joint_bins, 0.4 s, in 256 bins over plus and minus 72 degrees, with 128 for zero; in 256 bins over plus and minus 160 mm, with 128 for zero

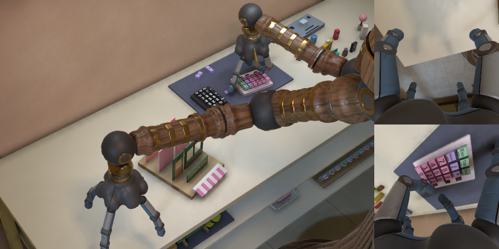R joints 68 12 -52 93 -6 -101 0, 535 -518 58, -8 -25 -97, 95 -30 0, 18, tips 0 -19 163, 146 0 158, 0 19 163, -144 0 160. L joints -42 45 87 98 -45 -98 39, 630 358 157, 0 0 -100, 0 -100 0, 195, tips 0 110 179, 110 0 179, 0 -110 179, -110 0 179. Torso joints 531. Base. Camera 151 1156 1469, 25 -65 -72, -92 -39 3

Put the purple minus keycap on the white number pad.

127 128 128 126 128 130 129 23 128 128 128 128 128 128 128 128 128 128 128 128 128 128 128 128 128 128 128 255 128 128 128 128 128 128 128 128 128 128 128 128 128 128 128 128
